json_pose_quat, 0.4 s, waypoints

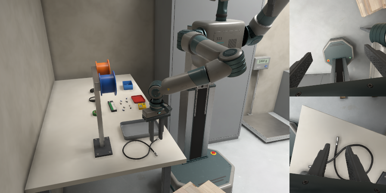R 377 -556 107, 0 0 -100, 10 -99 0, 38. L 519 -65 683, 0 0 -100, 0 -100 0, 128. Camera 1245 -934 755, -86 32 -41, 35 94 -1
{"right": {"position": [0.377, -0.556, 0.107], "rotation": [0.001, -0.999, -0.050, 0.001], "gripper": 0.038}, "left": {"position": [0.519, -0.065, 0.683], "rotation": [0.001, -1.000, 0.000, 0.001], "gripper": 0.128}}

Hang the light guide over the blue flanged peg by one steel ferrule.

{"right": {"position": [0.376, -0.556, 0.030], "rotation": [-0.001, -0.999, -0.052, -0.001]}, "left": {"position": [0.519, -0.065, 0.682]}}
